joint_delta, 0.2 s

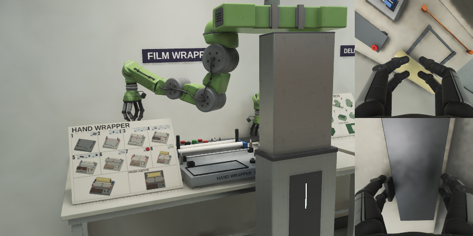R joints 14 53 -8 44 145 108 131, 648 -342 16, 0 0 -100, 100 0 0, 116, tips 18 -66 147, 18 66 147, -18 66 147, -18 -65 147. L joints 35 18 75 21 117 151 27, 502 492 231, 0 0 -100, -56 83 0, 19, tips 18 17 146, 18 -17 146, -18 -17 146, -18 17 146. Torso joints 760. Base. Camera -988 717 462, 94 -29 -15, -30 -95 -4

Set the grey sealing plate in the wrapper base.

R500500500500500500500488t500507500i500495500m500495500r500504500 L500500500500500500500499t500501500i500500500m500499500r500500500 B500500500
